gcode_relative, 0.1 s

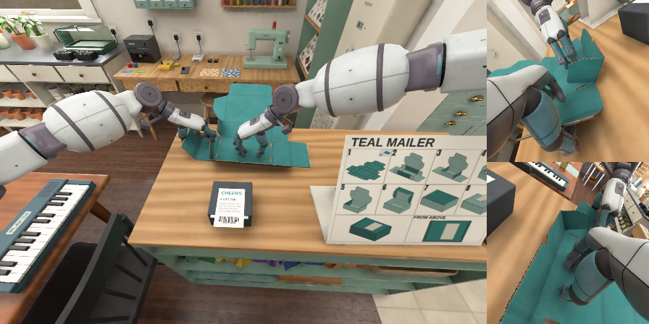R 693 -13 24, 0 -5 -100, 15 99 -5, 37, tips 22 29 153, 30 87 155, 5 87 154. L 743 193 16, 2 -14 -99, -13 98 -14, 30, tips 24 -23 134, 24 -93 135, 8 -54 93. Base. Head 2 49. Camera 206 2 521, 66 2 -75, 3 -100 0

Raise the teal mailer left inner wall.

T1 G91 G1 X0.0 Y0.0 Z0.0 A0.0 B0.0 C0.0 S47.5
T2 G91 G1 X-0.3 Y-5.1 Z12.4 A-2.0 B-0.1 C0.0 S29.3
